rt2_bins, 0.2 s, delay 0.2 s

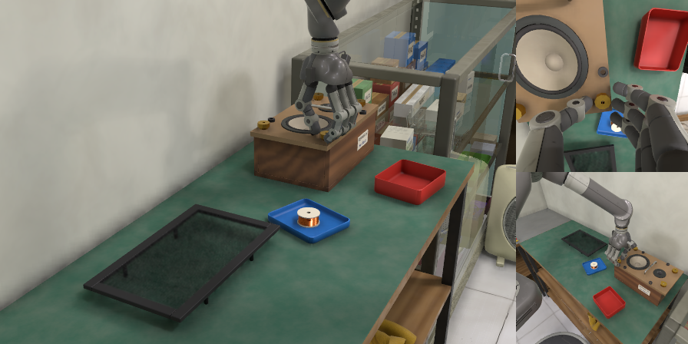R 576 -197 152, -5 2 -100, -90 42 5, 33, tips 0 -29 176, 30 27 178, 0 27 178, -30 27 178. Base. Camera 378 1218 683, 22 -88 -41, -97 -24 -1

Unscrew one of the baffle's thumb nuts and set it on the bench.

0 128 128 128 128 128 128 200 128 128 128 128 128 128 128 128 128 128 128 128 128 128 128
